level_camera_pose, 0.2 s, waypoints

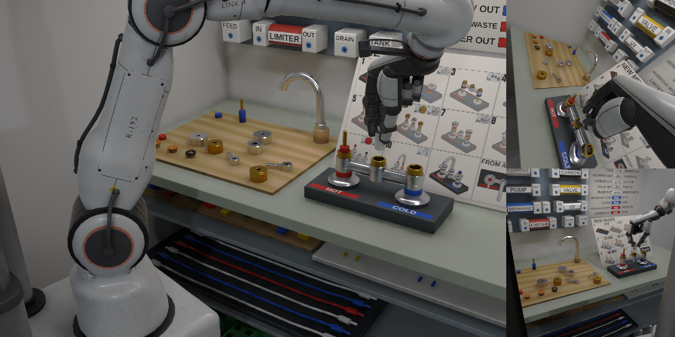R 232 422 1026, -4 100 6, -12 -7 99, 8, tips 20 53 176, 34 84 178, 9 82 177, -14 61 80, -31 60 72. Base. Camera 587, -2 43 90, 100 4 0
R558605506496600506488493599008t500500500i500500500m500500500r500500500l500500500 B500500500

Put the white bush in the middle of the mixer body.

R558609507498600494488506599000t502514496i498490497m500495498l501499500
